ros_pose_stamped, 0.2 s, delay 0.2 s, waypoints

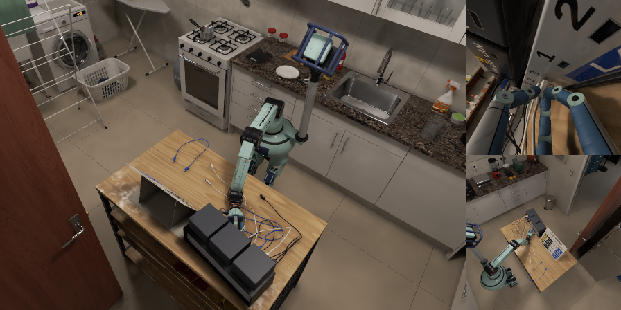R 730 332 54, 75 66 -2, -7 5 -100, 3, tips 0 -14 146, 7 5 145, -3 6 143. Base. Camera 1479 813 1574, -56 -41 -72, -64 77 6
pose: {position: {x: 0.7295, y: 0.3319, z: 0.0544}, orientation: {x: -0.638, y: 0.319, z: -0.261, w: 0.651}}
gripper: {position: 0.0030}
thumb: {thumb_x: 0.0000, thumb_y: -0.0138, thumb_z: 0.1459}
index: {index_x: 0.0067, index_y: 0.0046, index_z: 0.1454}
middle: {middle_x: -0.0033, middle_y: 0.0058, middle_z: 0.1428}
base: {forward: 0.0000, left: 0.0000, turn_left: 0.000}

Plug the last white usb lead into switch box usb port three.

pose: {position: {x: 0.7357, y: 0.3320, z: 0.0539}, orientation: {x: -0.638, y: 0.320, z: -0.261, w: 0.650}}
gripper: {position: 0.0177}
thumb: {thumb_x: 0.0000, thumb_y: 0.0085, thumb_z: 0.1325}
index: {index_x: -0.0193, index_y: -0.0114, index_z: 0.1225}
middle: {middle_x: 0.0167, middle_y: -0.0102, middle_z: 0.1249}
base: {forward: 0.0002, left: -0.0006, turn_left: 0.000}
